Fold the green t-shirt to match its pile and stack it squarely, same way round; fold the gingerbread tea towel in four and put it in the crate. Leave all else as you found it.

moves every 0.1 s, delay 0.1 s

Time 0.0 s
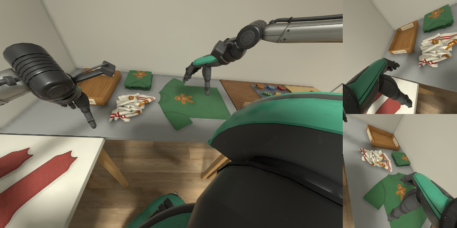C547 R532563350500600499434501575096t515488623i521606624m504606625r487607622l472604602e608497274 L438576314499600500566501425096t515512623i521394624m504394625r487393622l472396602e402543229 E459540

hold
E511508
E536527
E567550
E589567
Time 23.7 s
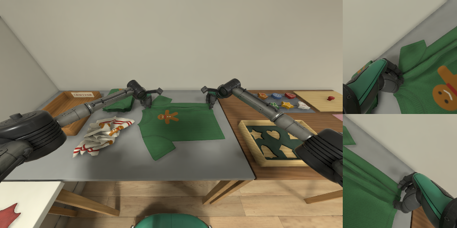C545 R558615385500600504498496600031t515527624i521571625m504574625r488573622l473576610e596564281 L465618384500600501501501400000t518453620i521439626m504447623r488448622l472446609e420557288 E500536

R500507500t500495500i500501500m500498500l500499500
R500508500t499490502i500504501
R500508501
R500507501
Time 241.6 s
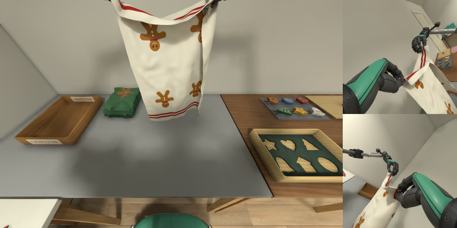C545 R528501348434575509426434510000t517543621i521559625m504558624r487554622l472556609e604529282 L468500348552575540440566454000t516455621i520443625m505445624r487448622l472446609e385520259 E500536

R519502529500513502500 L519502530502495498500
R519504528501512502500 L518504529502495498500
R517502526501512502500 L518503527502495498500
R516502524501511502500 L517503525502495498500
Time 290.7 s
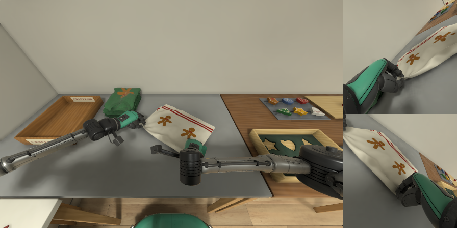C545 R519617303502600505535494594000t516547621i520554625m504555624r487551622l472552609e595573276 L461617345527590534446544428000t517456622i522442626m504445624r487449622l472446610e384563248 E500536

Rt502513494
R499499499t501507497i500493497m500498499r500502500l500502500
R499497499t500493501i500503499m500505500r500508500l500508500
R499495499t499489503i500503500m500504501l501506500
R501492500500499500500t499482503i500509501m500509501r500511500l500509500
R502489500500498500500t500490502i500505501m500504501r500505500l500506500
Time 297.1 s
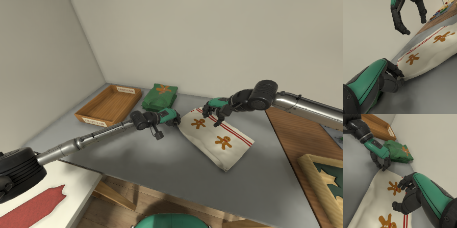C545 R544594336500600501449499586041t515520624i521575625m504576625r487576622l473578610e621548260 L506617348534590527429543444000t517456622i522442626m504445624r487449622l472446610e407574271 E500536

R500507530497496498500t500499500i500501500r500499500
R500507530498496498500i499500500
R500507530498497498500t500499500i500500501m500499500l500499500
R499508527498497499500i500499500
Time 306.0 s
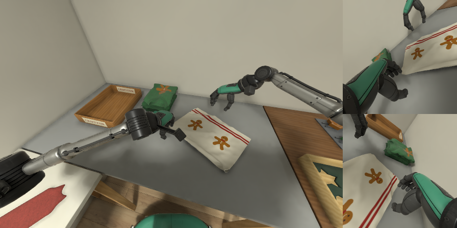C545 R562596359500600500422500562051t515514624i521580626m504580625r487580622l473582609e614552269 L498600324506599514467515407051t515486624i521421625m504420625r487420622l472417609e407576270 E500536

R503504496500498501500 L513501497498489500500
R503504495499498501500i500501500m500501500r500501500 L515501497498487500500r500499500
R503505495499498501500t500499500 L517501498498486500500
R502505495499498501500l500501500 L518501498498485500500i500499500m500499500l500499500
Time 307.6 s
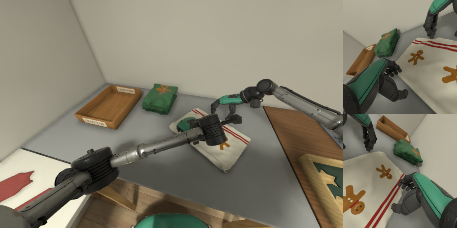C545 R564608353495600496416498555054t515512624i522581626m504582625r487582622l472584609e616555265 L524606322503600506538505407054t515488624i521418625m504418625r487418622l472416609e452584278 E500536

R500508498500500501500 L513512501500492499500e515497501
R500508498 L512511500500492498500e511492504
R500507499 L510510501500493498500e510493504
R499507499 L508508501499495499500e509495502
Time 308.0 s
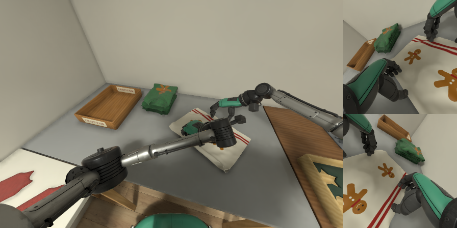C545 R564611352494600496416497555054t515512624i522581626m504582625r487582622l472584609e616556265 L529611323504600506548503413054t515488624i521418625m504418625r487418622l472416609e458582279 E500536

R499506499 L506506500500497499500e507496502
L504503500500498499500e504495503
R500501499 L502502500e502497503
L501500500500499500500
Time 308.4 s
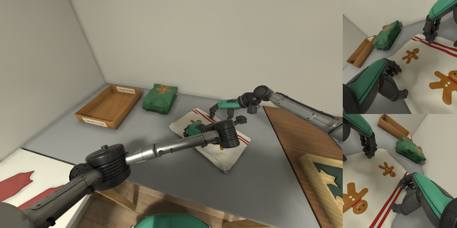C545 R564613352494600496416497555054t515512624i522581626m504582625r487582622l472584609e616556265 L531613323505600506551503414054t515488624i521418625m504418625r487418622l472416609e460580280 E500536

hold
hold
R500501500 L499501500
R499504500 L498504501e497496503
R499507501 L498507502e495495505
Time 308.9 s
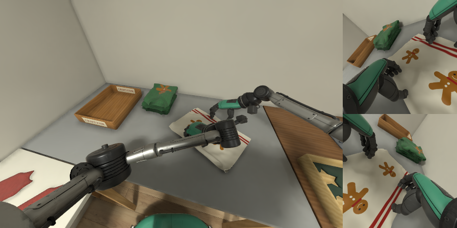C545 R564613352494600496416497555054t515512624i522581626m504582625r487582622l472584609e616556265 L531613323505600506552503415054t515488624i521418625m504418625r487418622l472416609e460580280 E500536

R499509501 L497509503e495496504
R499511501 L497511502e495498503
R499511501 L497510502e496497503
R499509500 L498507502e497496503
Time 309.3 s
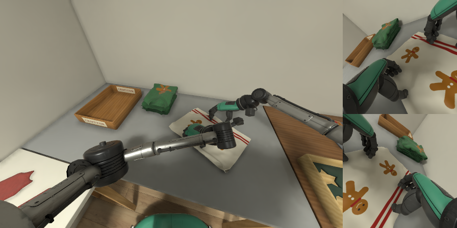C545 R563617353494600496416497555054t515512624i522581626m504582625r487582622l472584609e615558266 L530617324505600506552503415054t515488624i521418625m504418625r487418622l472416609e458578282 E500536

R499506500 L499505502e497496503
Le498498502
Lt501500501
hold
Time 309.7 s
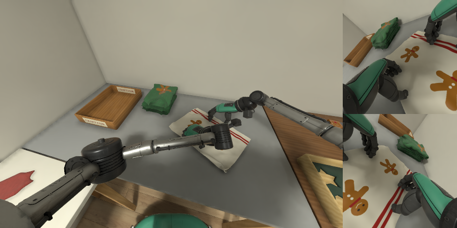C545 R563619353494600496416497555055t514512624i522581626m504582625r487582622l472584609e614559267 L530618325505600506552503414055t514489624i521418625m504418625r487418622l472416609e457577284 E500536

Lt501499501m500499501
Rr500498500l500498500 Lt501497500i500502500m500501501r500502500l500501500
Rt501508500i499496500m500498500r500494500l500494500 Lt501491499i500504500m500501500r500506500l500505500
Rt501516498i499492499m500496499 Lt502483498i499509500m500504500l500505500
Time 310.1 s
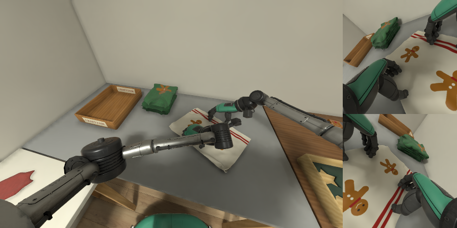C545 R563619353494600496416497555054t515512624i521580626m504581625r487579622l472581609e614559266 L530618325505600506552502414052t515487624i521420625m504419625r487420622l472418609e457577283 E500536

Rt502521497i499490498m500495499l500496500 Lt502477496i499512499m500507499r500505500l500505500
R500503500i500492499m500494500r500496500l500496500 Lt501483497m500507499r500504500l500505500
Rt500506500m500495500r500495500l500495500 Lt500494499i500505499m500507500r500506500l500507500
Rt499498501m500496500r500494500l500494500 Lt499502501r500507500l500507500
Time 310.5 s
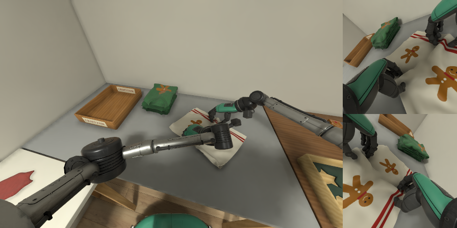C545 R563619353494600496416497555026t516532622i521570624m504575624r487573622l472575609e614559266 L530619325505600506552503414023t516467621i520432624m504426623r487427622l472426609e457577283 E500536

Rt499496502m500497501r500494500l500495500 Lt499505502i500500501r500506500l500505500
Rt499496501l500496500 Lt499505502m500502501l500503500
Rt499494501i500501500r501500500l501500500 Lt499506502i500498501m500500502r500499500l500499500
Rt499491501i500504501m500502500r500505500l500505500 Lt499510501i501494500m500497501r500494500l500494500
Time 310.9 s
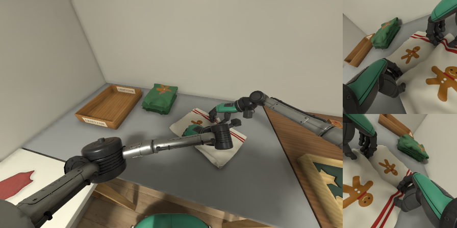C545 R563619353494600496416497555027t516529623i521569624m504572625r487568622l472570609e614559266 L530618325505600506552503415025t516470623i520432625m504429624r487432622l472430609e457577283 E500536

Rt499489501i500506501m500504500r500508500l500508500 Lt500512501i501493500m500496501r500492500l500492500
Rt500490501r500507500 Lt500512501i500494500m500495501r500493500l501493500
Rt500491501i500503500m500503500 Lt500510501m500495501
Rt500492501m500501500 Lt500509501
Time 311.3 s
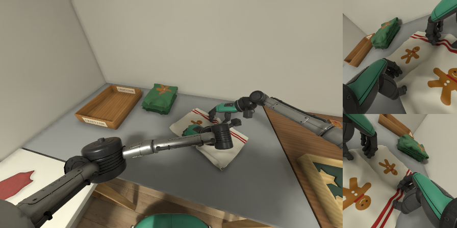C545 R563619353494600496416497555040t515520624i521575625m504576625r487576622l472578609e614559266 L530618325505600506552503414039t516479624i521424625m504426625r487424622l473422610e457577283 E500536

Lt499508501m499496501
Rt499498501i500498500m500498500r500498500l500499500 Lt499503501i500502500m500500501r500502500l500501500
Rt500507500i500496500r500494500l500495500 Lt500493500i500503500m500501500r500506500l500506500
Rt501516497i500492499m500497499 Lt501484497i500507499m500503499r500505500
Rt501524495i500489498m500495499l500496500 Lt502476494i500510498m500506499
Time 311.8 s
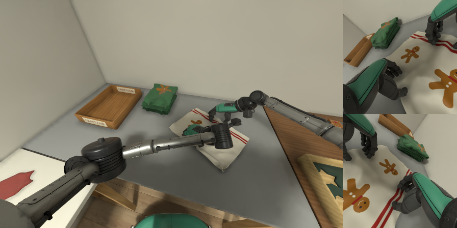C545 R563619353494600496416497555038t515520624i521573625m504575625r488573622l472575609e614559266 L530618325505600506552502414039t515480624i521427625m504425625r487427622l473425610e457577283 E500536

Rt501519495i500491498m500494499r500497500l500497500 Lt501480495i500509498m500506499r500502500l500502500
Rt500508498i500495499m500495500r500496500l500496500 L499503500i500507499m500506500r500504500l500503500
Rt500498501i500499500r500495500l500495500 Lt499500502i500502501r500505500l500505500
Rt499495503r500496500 Lt499505502i500499501m500502501
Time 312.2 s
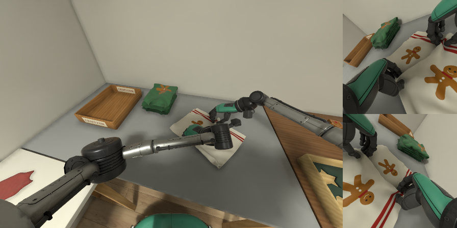C545 R563619353494600496416497555010t516541620i521563623m504569624r488568622l472570609e614559266 L530619325505600506552503414008t517458619i521437623m504432623r487432621l473429610e457577283 E500536

Rt499493503i500502501m500500501r500499500l500499500 Lt499508503i500497501m500500501r500501500l500501500
Rt499489503i500505502m500501501r500503500l500503500 Lt499512503i500495501m500498502r500497500l500497500
Rt499488502i500506501m500502501r500505500l500505500 Lt499514503i500494501m500497502r500496500l500496500
Rt499488502i500504501 Lt499514503i500495501r500496500
